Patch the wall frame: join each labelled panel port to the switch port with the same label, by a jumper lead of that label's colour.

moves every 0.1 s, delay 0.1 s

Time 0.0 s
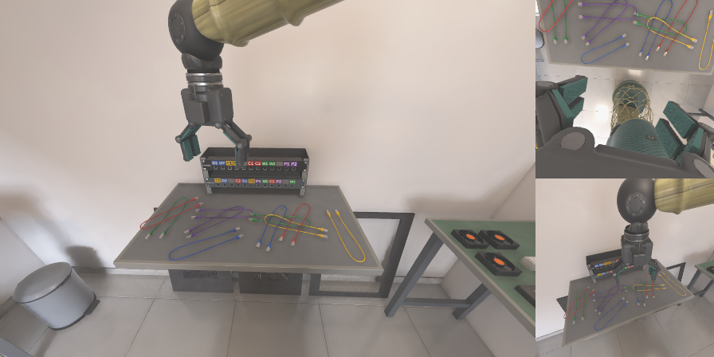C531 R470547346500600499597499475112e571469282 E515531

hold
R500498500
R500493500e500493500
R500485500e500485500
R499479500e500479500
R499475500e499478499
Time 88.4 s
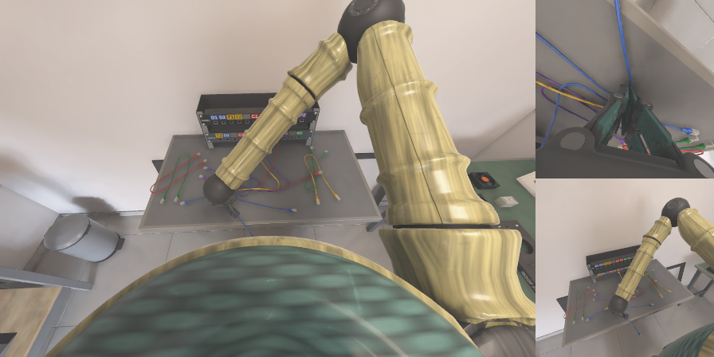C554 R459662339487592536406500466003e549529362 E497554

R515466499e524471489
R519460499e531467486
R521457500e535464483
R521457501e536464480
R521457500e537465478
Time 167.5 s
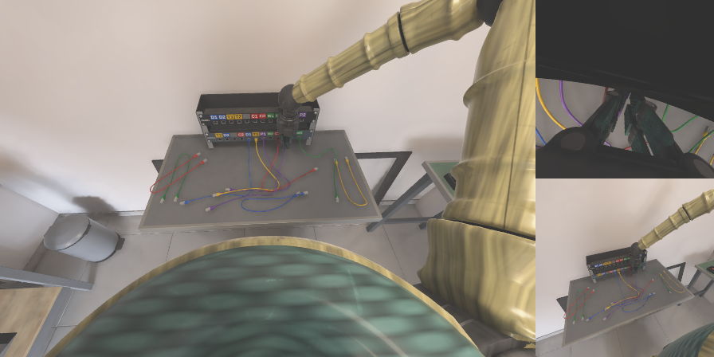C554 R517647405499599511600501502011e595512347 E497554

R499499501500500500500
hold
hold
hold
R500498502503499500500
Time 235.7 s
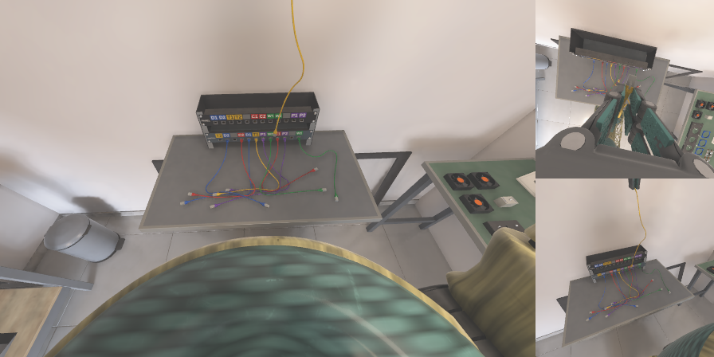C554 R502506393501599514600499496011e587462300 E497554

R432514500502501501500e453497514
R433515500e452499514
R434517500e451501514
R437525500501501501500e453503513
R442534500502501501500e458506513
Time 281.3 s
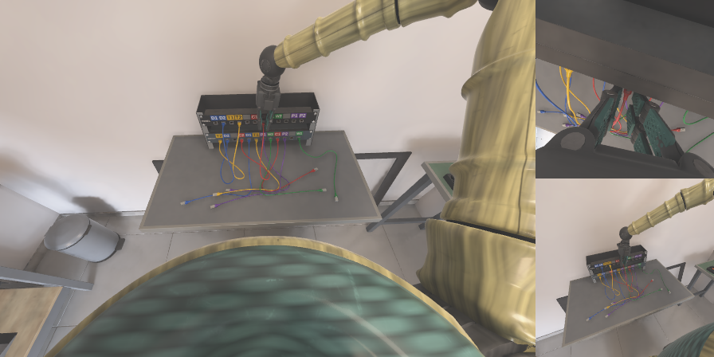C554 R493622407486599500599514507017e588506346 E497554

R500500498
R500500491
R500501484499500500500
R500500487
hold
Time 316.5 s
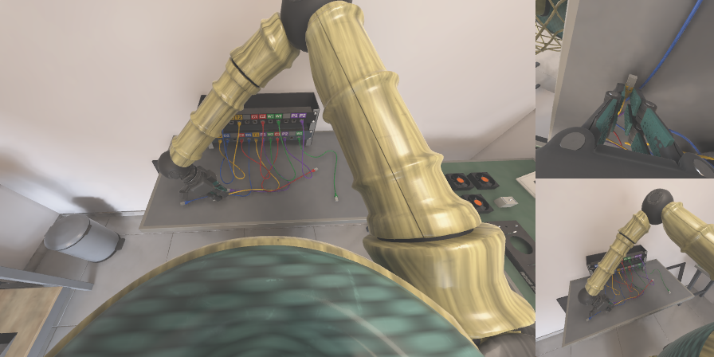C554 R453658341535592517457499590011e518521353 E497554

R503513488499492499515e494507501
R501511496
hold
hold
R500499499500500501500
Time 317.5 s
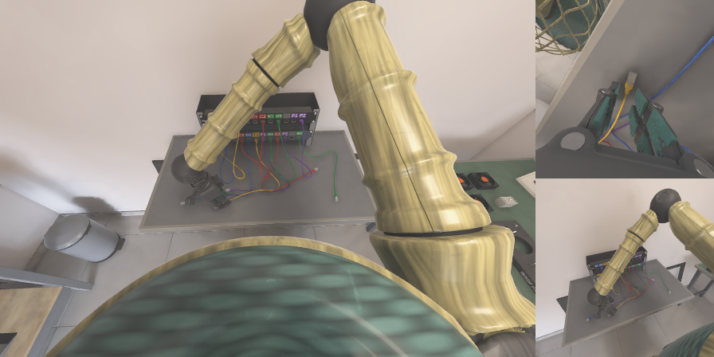C554 R455659339515598509451500587027e535524358 E497554

R501495502494500511500
R500496501495500508500
R500497501497500505500
R501498501498500503500
R500499500499500503500
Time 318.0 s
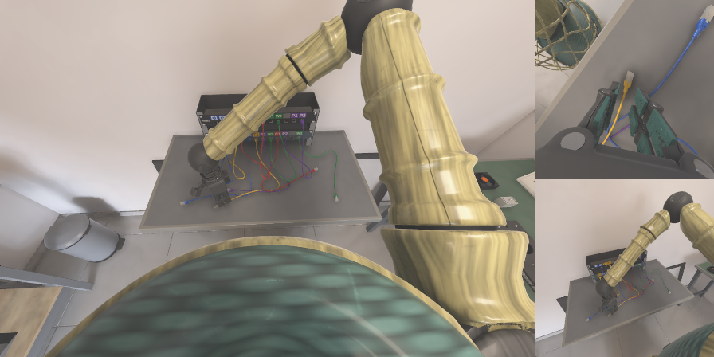C554 R455657339502600501451500587027e548526360 E497554

R500499500499500502500
hold
hold
hold
R500508500500499500493
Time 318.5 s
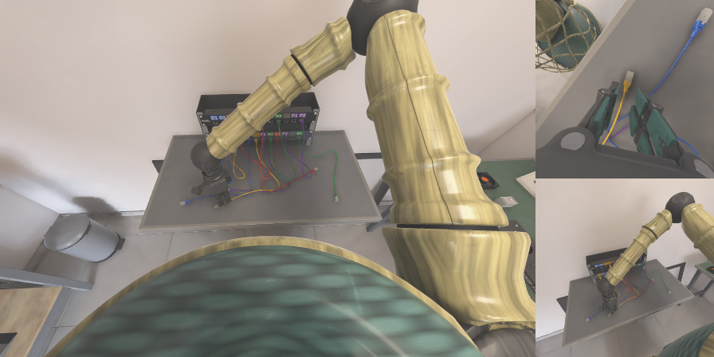C554 R455657339500600500451500587027e550527361 E497554

R500516499500498500500e498512505
R500519499500498500500
R500516499500498500500
R500509499
hold
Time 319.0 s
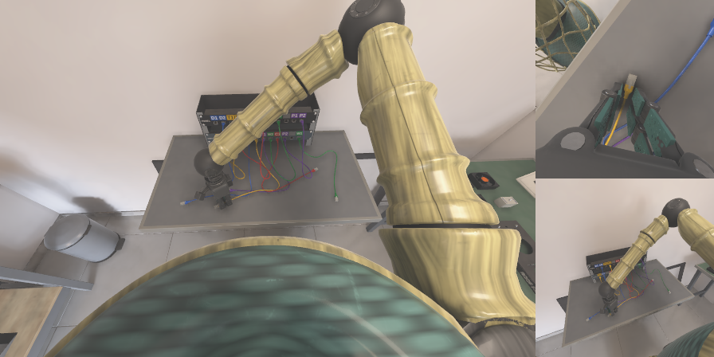C554 R455664339500600500448500586020e548532362 E497554

hold
R500501500500500500481
hold
hold
hold
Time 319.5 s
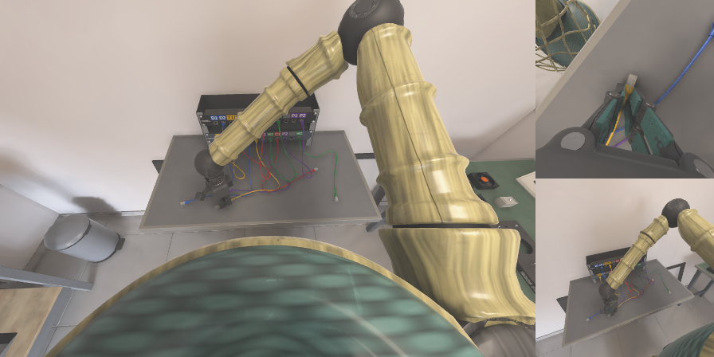C554 R455664339500600500448500586011e548532362 E497554

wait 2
R499489500500503501500
R498476500500508501500e511486496
R496460501499516501500e513477492
R492450503499524502500e514470489
R487444505499532503500e512465486
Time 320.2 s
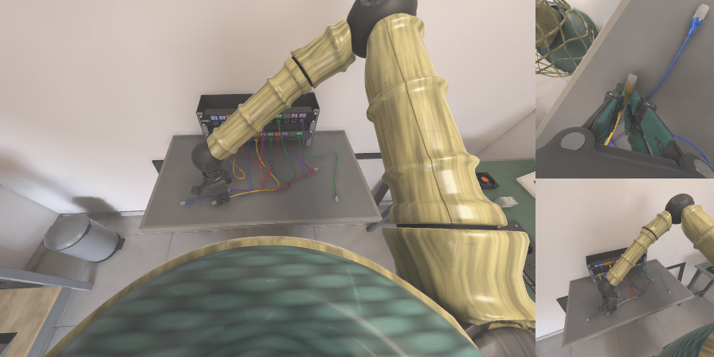C554 R454652340498600500464500593011e553523359 E497554

R485444506499537504500e509464483
R486447510499539505500e507464481
R489452514500539505500e507465481
R494460521501539504500e505469482
R499470528501539504500e504472482
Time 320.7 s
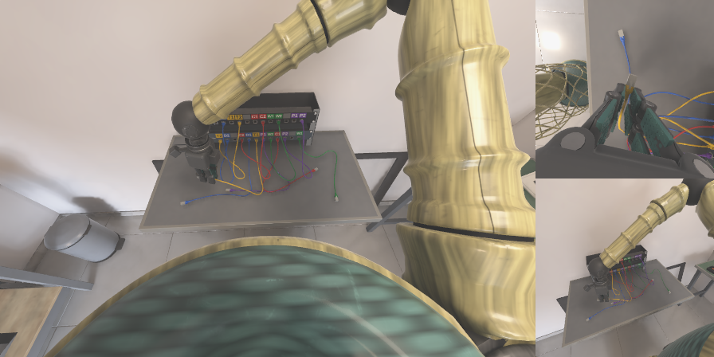C554 R448626344492600502525500597011e557507351 E497554

R505481538502540504500e504477484
R511489545502540503500e502481487
R516497551503539502500e499485490
R519501554504539502500e494488491
R520504555504539502500e490490493
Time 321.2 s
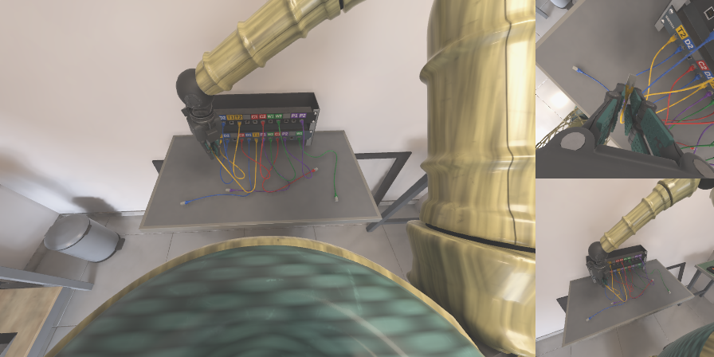C554 R452617368492599513588501548011e558495343 E497554

R519505554504537501500e485493495
R513510546504530500500e480500500
R506516537503522499500e479506504
R501516526502514499500e481508505
R500512518502508500500e487508505
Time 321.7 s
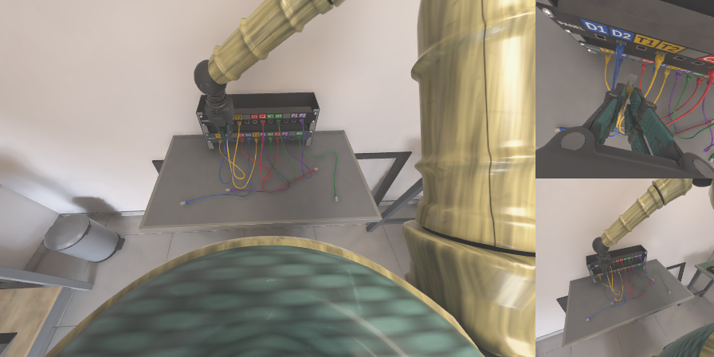C554 R459621391500598521600501497011e551495343 E497554

R500506512501504500500
R500503509501502500500
R499502507
R499501504
R499500502
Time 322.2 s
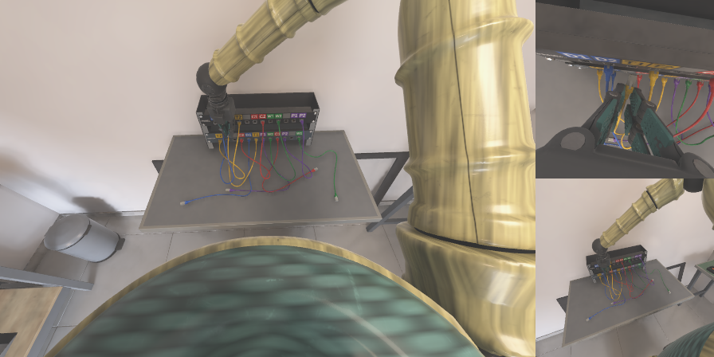C554 R459625399502597523599501488011e547498345 E497554

R500500502
R500500501
hold
hold
hold
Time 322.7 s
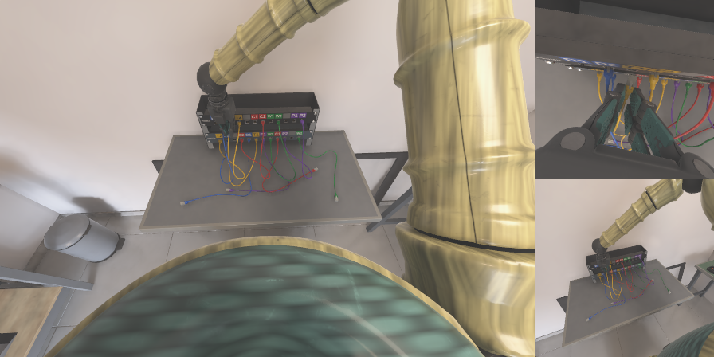C554 R459625400502597523599501489011e547498345 E497554

R500500502500501500500
R500500503
R499500503
R499500503
R500500503
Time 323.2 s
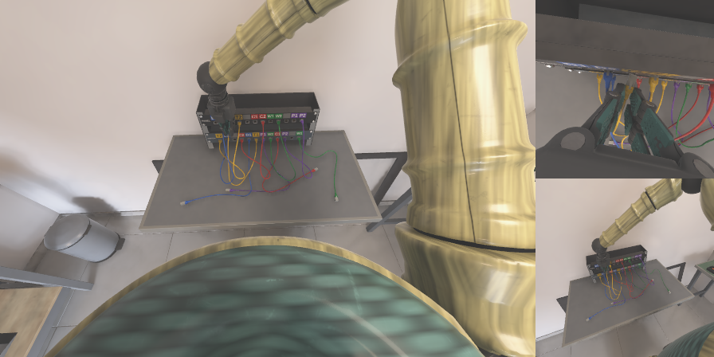C554 R458625401502597523599501488011e547498346 E497554

R500500502
R500500500
hold
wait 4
R499500500
R498501500
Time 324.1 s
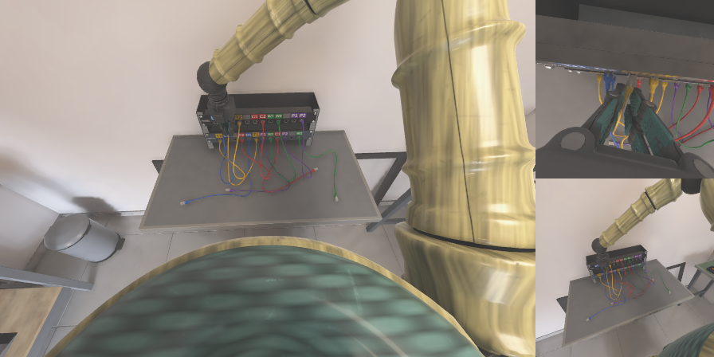C554 R458625401502597523599501488011e546499346 E497554

R498502500
R498503500
hold
R499500500499499501500
R501499501496497501500
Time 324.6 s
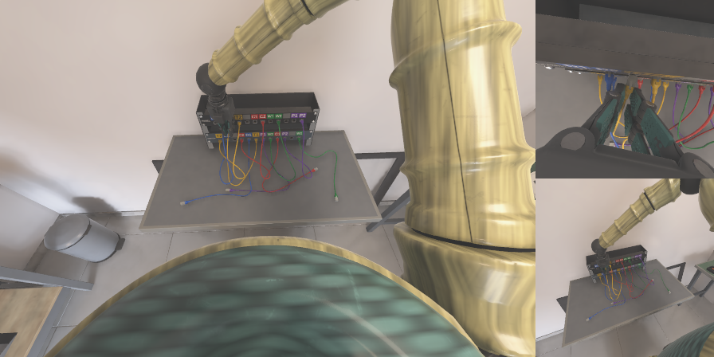C554 R458626401502597523599501487011e545499346 E497554

R502498502493493501500
R504496503491490501500
R505495504490489501500
R503497503493493500500
R501498501
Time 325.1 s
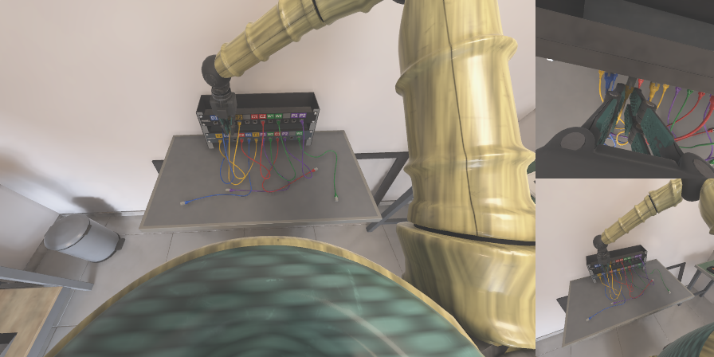C554 R459624402498600509600501502011e555507351 E497554

hold
hold
R501498503497499500500
R501497505494497500500
R501497507495498500500
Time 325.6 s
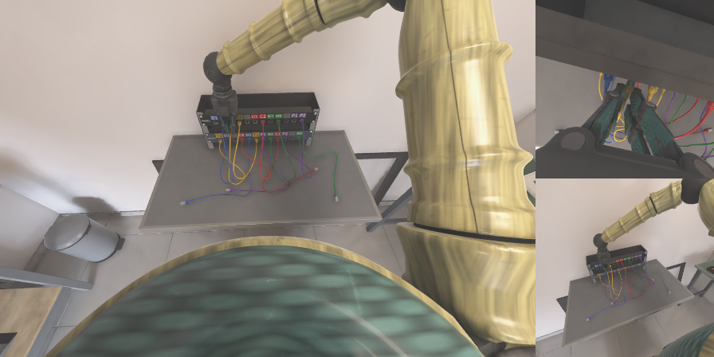C554 R460624402499600506600501503011e556508352 E497554

R500499507
R500499507e500504502
R500500509e500504502
R500500511e500502501
R500500511e499501501
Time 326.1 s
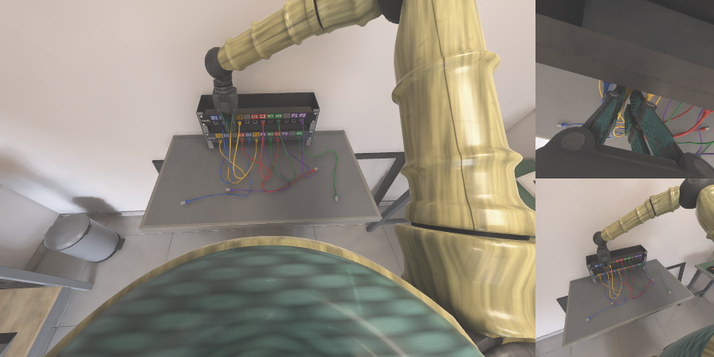C554 R460623405499600500600501505011e557513355 E497554

Re499500500
R500500506
R500500502
R501500498
hold
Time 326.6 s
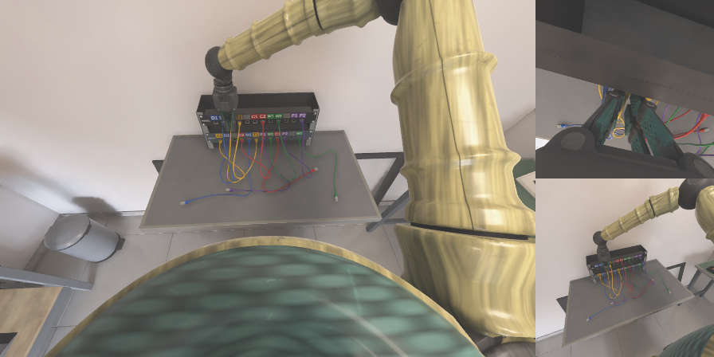C554 R460623405499600500600501505011e556512355 E497554

R501499498
hold
hold
R500499499500500500500
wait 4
R500500499
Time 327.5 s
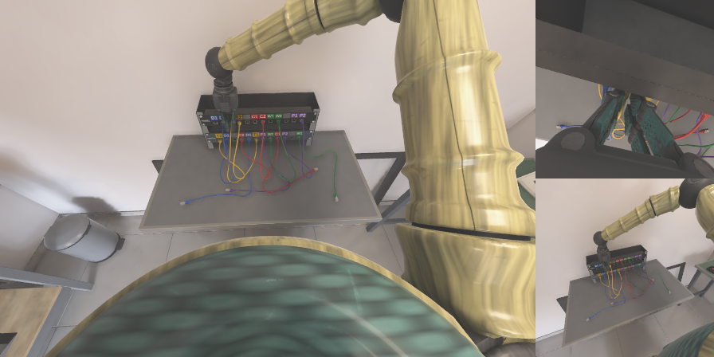C554 R460623405499600502600501505011e557512354 E497554

hold
hold
R500500499500500500510
R500499499500500500508
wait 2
R500498499
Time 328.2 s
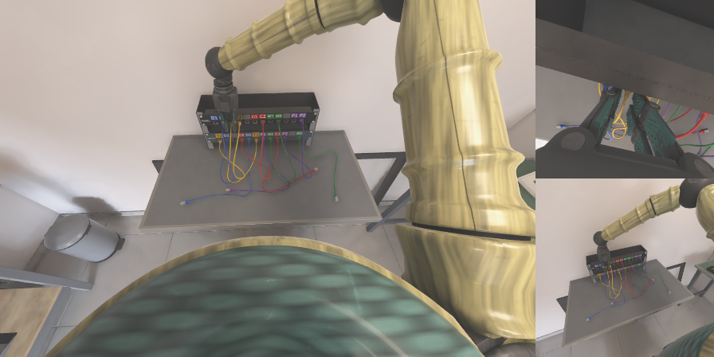C554 R460623405499600502600501505019e557511354 E497554

R500488495
R500479487500499499507
R496479470500493499500e506482490
R489486457500484500500e506486492
R481495456500473500500e500496497
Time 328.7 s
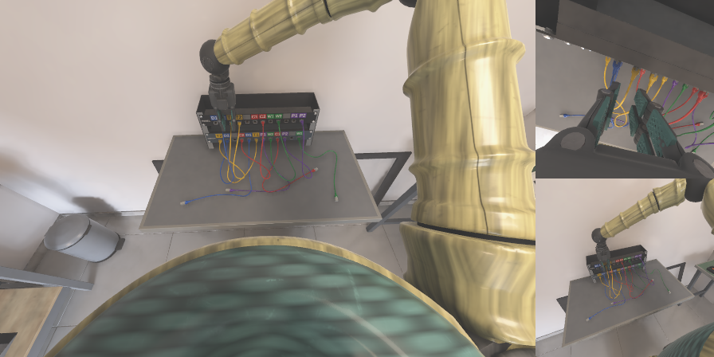C554 R458616393499600502599501517026e559505350 E497554

R474501460500464499500e493506503
R470504461499459499500e489511507
R469503461499459499500e486511507
R470503460500459500500e485512507
R471503460500459500500e484513507
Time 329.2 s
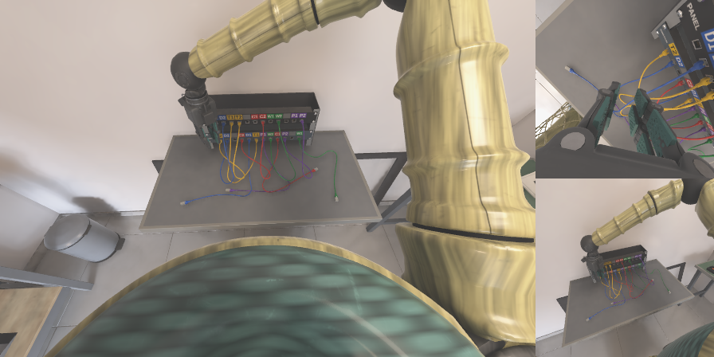C554 R445616374499600501569500573026e554507352 E497554

R471503461499459500500e481514507
R470504462499459499500e478514506
R470503462500459499500e476513505
R470506461500460500500e475515505
R472515463500462500500e473518506
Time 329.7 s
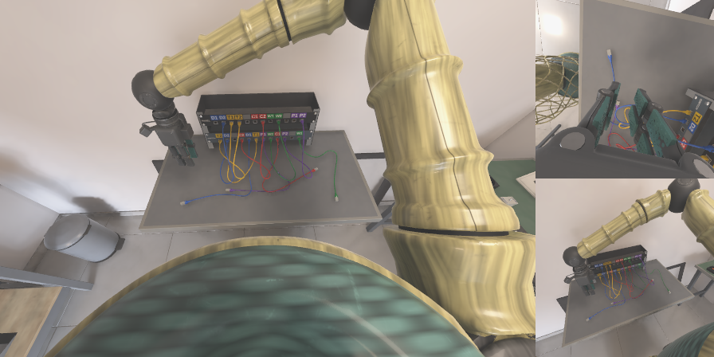C554 R429618352500600500498500600026e543514355 E497554

R477528469500467500500e472524507
R486546482500480500500e477528508
R495558493e482531509
R500556500e487528508
R501546501e490525507
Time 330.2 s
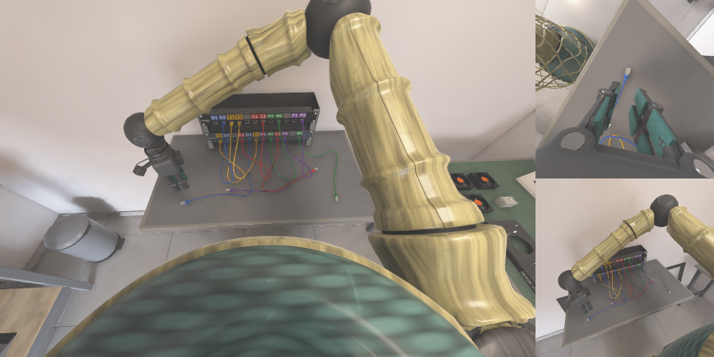C554 R421642341500600500460500592026e528530359 E497554

R500534500
R500524499
R500515500
R501511500
R500507500
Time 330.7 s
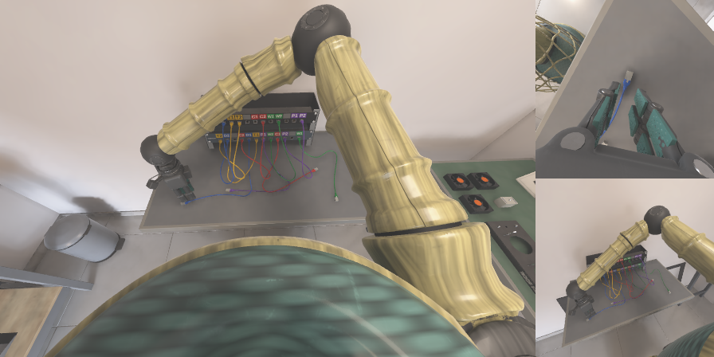C554 R421655342500600500461500592026e525536360 E497554

R500505500
R500503500
hold
hold
R500502500500500500493e501503501
R501508499e500508502
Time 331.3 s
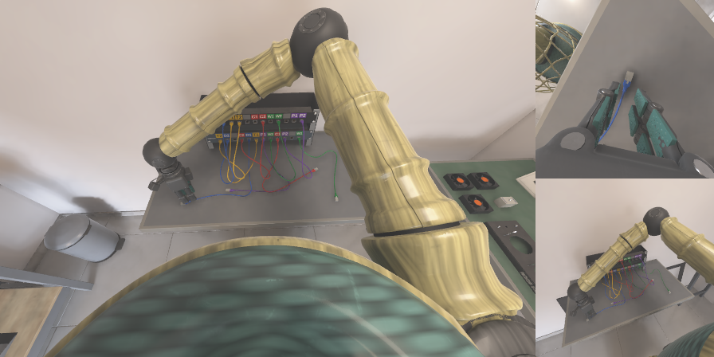C554 R421657341500600500461500592026e524538361 E497554

R501515499e498510502
R501518499e497510502
R501516499
R500509498
R500503499
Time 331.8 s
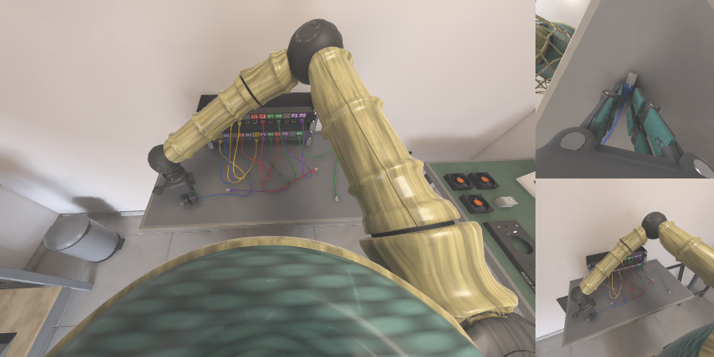C554 R422664341500600500461500592019e523542361 E497554

hold
R500501500500500500481
hold
hold
hold
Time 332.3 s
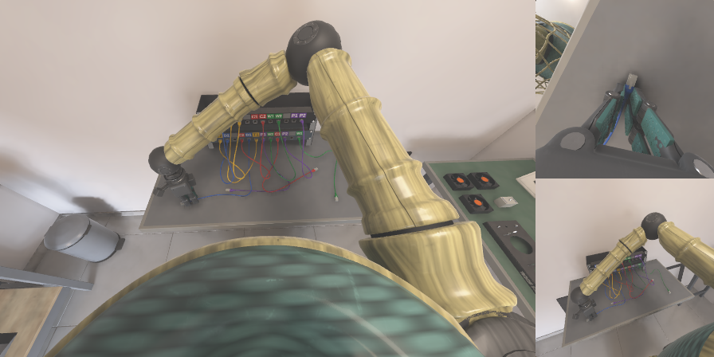C554 R422664341500600500460500592011e523542361 E497554

hold
hold
R500488501500503500500
R501474502500507501500e509484498
R503457504500516502500e518474497
R506447508499525503500e523466494
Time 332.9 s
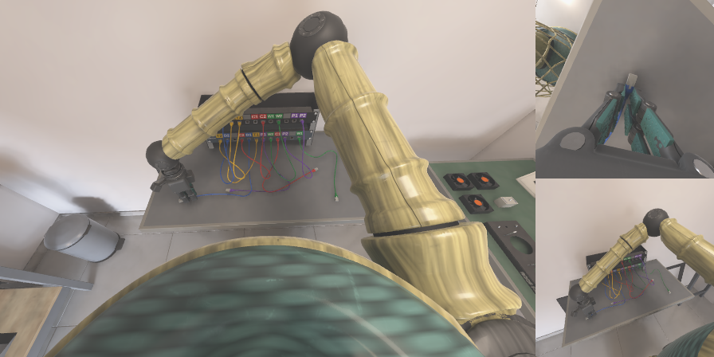C554 R423654342498600500472499596011e527536360 E497554

R509444514499533503500e527461492
R510447517499539504500e527461490
R511451520500541504500e526462488
R513456524500541504500e523462485
R515464529501542504500e519465484
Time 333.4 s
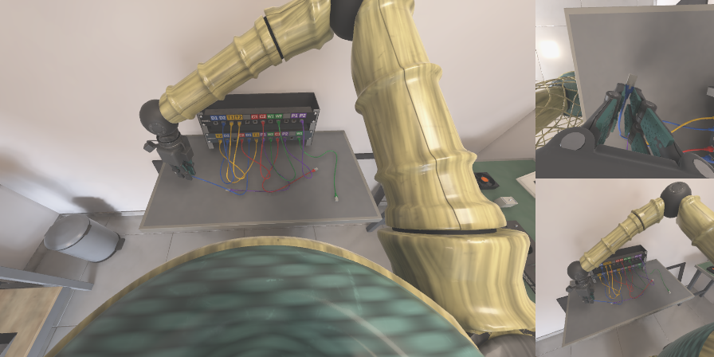C554 R428627352492600503541500591011e541515355 E497554

R516472534502542503500e514469485
R518482540503542503500e509475486
R519490545503541502500e504479487
R520497548504541502500e498483489
R520500550504541501500e493487491
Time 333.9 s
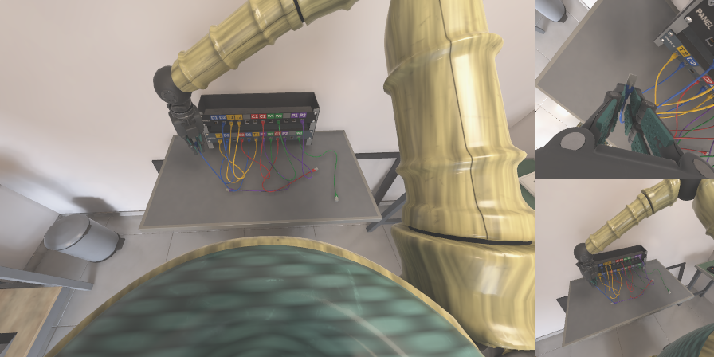C554 R438618374494599514593501536011e545502348 E497554

R516507546504535501500e487495496
R511512541503528500500e484502500
R505514532503519499500e484507503
R501513522502511499500e487509504
R499509514501505500500e491507503
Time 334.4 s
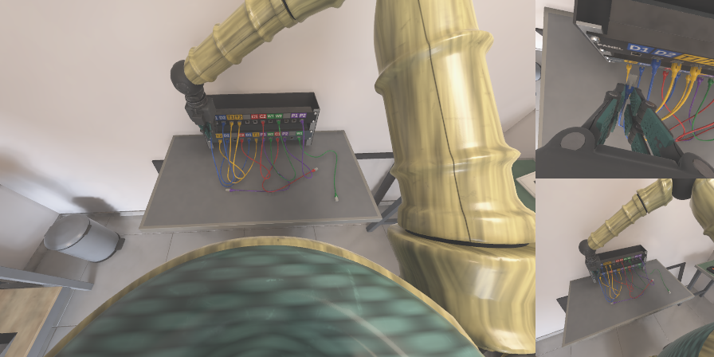C554 R442623394502598520600500491011e539503348 E497554

R499505510501502500500e496505502
R500502507e498504502
R500501505500500500500e499502502
R499500504
R499500502
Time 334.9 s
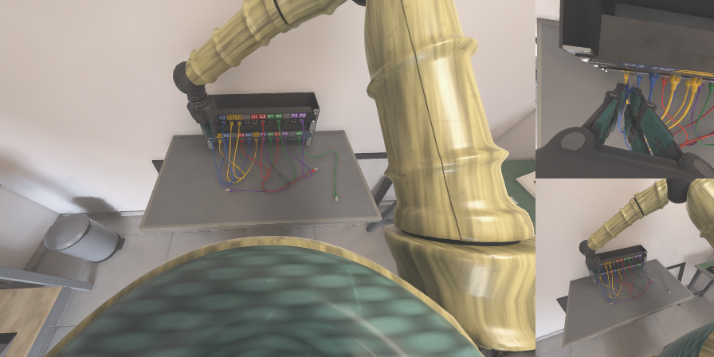C554 R442625398502598520599500489011e538505349 E497554

hold
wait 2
R499500501500501500500
R499500502
R499500503500501500500
R500500503
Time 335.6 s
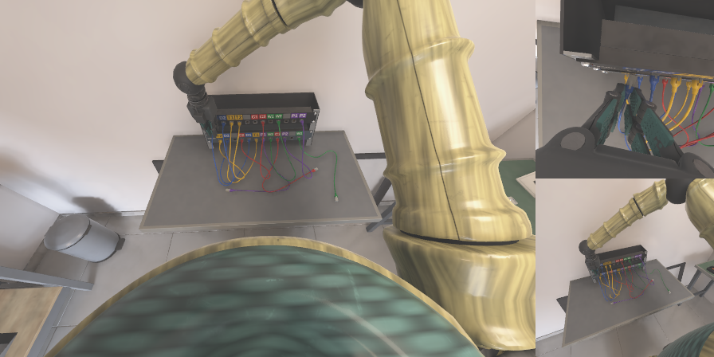C554 R442625399502598520599500487011e537506349 E497554

R500500503
R500500503
R500499503
R500500500
hold
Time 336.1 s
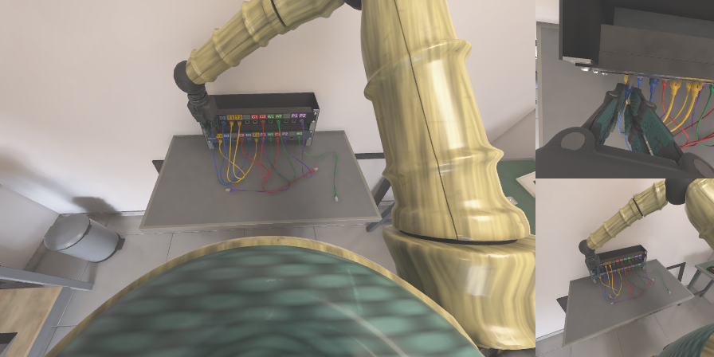C554 R442625400502598520599500487011e537506350 E497554

hold
hold
R500499500
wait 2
R499500500
hold
R498501500
R498502500
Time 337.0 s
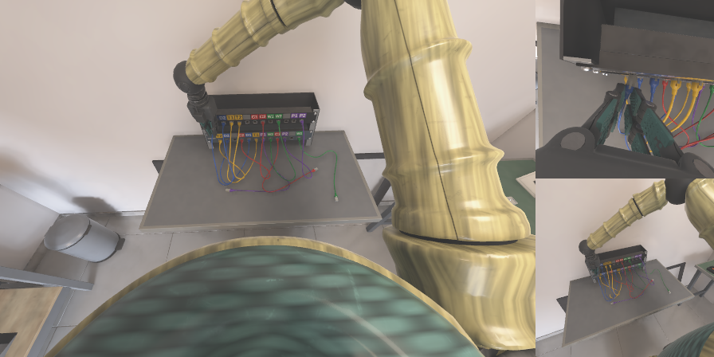C554 R442625400502598520599500487011e536506349 E497554

hold
hold
R500499501497496501500
R502497502493493501500
R504496503491490501500
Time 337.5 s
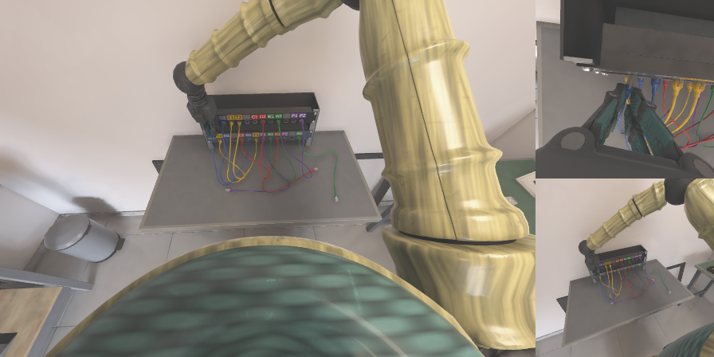C554 R442626400502598519599500489011e537507350 E497554

R505495503490489501500
R503496502493493500500
R501498501497497500500
hold
hold
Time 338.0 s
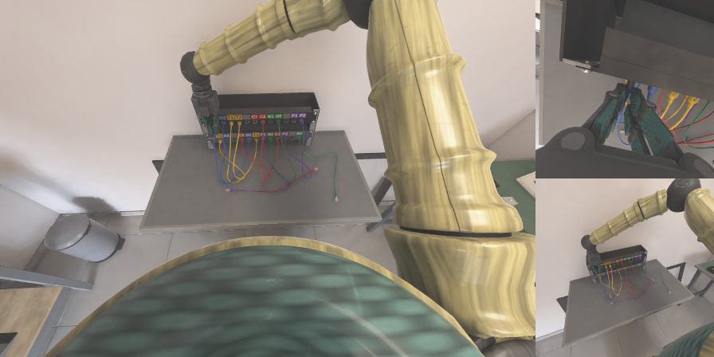C554 R443624401499600505600501502011e544514355 E497554

R500497502497499500500
R501496505494498499500
R501497507496498500500
R500498507e502506503
R500499507e501504502
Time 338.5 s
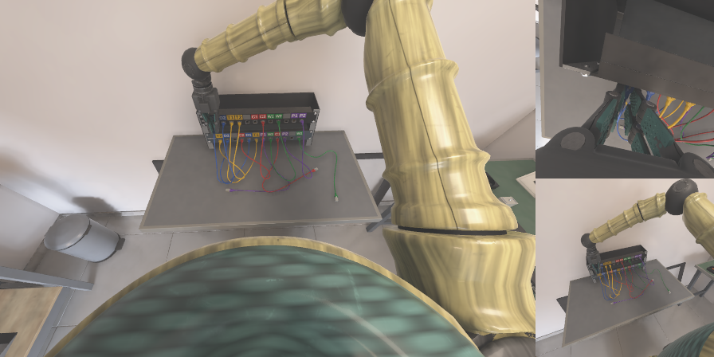C554 R443623402500600499600500505011e545517356 E497554

R500499509e499502501
R500499510e499500500
R500499510e498500500
Re499500500
R500499506
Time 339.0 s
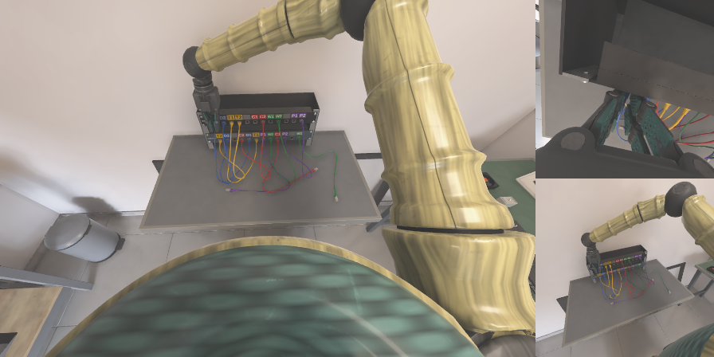C554 R443623404500600498600500505011e544519358 E497554

R500499503
R500499499
R501499498
hold
hold
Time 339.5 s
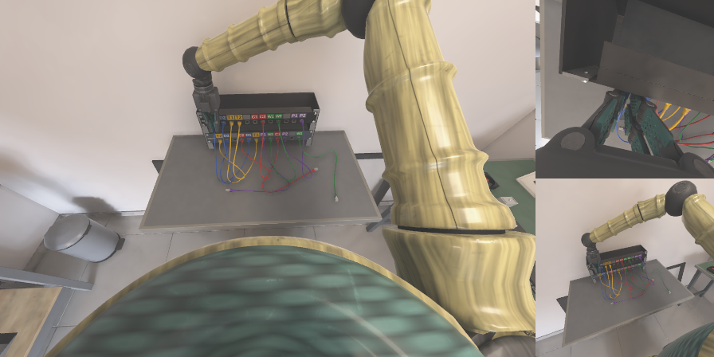C554 R443623404499600500600501505011e545518357 E497554

R500499499500500500500
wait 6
R500500499
R500500499500500500510
R500500499500500500508
hold
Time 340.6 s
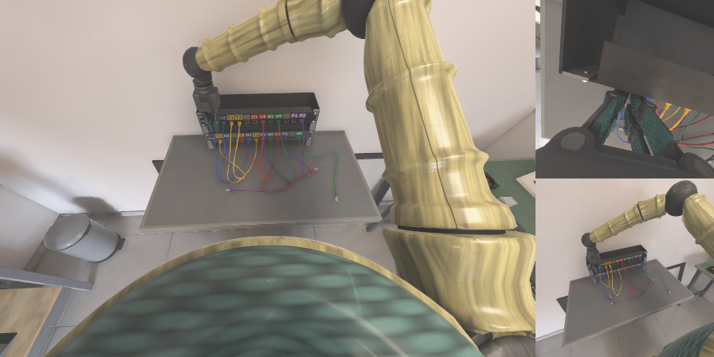C554 R443623404499600500600501505016e545518357 E497554

R500499500
R500497499
R500487496
R503479489500501499507
R512479476500504499500e515477489
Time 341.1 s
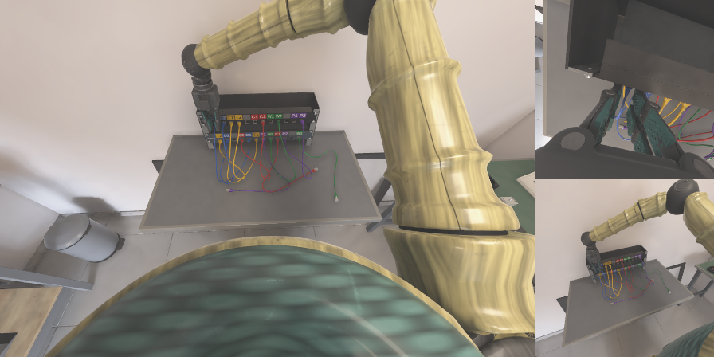C554 R444619401500600500600500505024e546514355 E497554

R524485468500507500500e527474487
R543493474500511500500e539475486
R558498484500516500500e548478486
R565501489499518500500e552481484
R566502489499518500500e551482482
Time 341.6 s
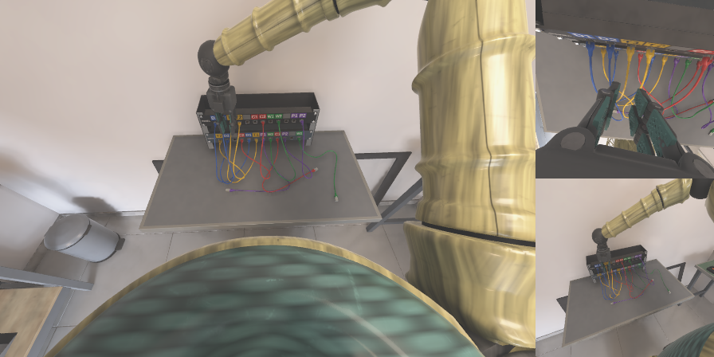C554 R467615390499600501598501482026e567502347 E497554

R566502488499518500500e549484480
R565501488499519500500e548485478
R565502489499519499500e547487477
R565502489499518499500e546489475
R565502489500518499500e546491473
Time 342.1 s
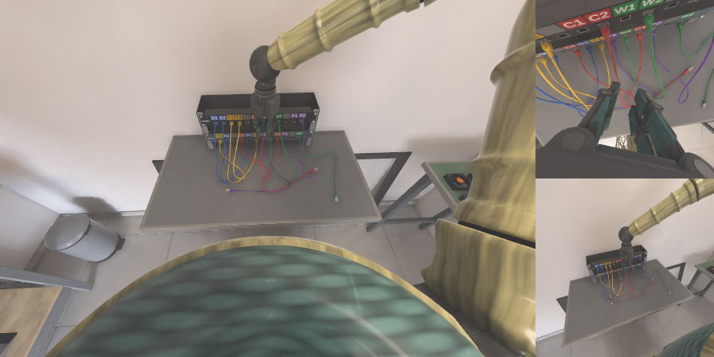C554 R503616385499600500587501450026e593494336 E497554

R565501489500518499500e546492471
R565501489499518500500e545493469
R565503489499518500500e543496468
R565505489499518499500e542499468
R561512490500518499500e537502473
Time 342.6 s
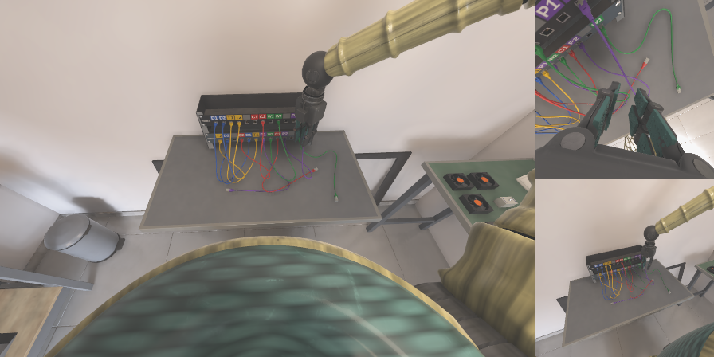C554 R534617380499600500568501427026e613491322 E497554

R547530492500515499500e522508490
R531548495500511499500e506514509
R515560499499507499500e492519525
R503561501500504499500e483520533
R496551502500503499500e479519532
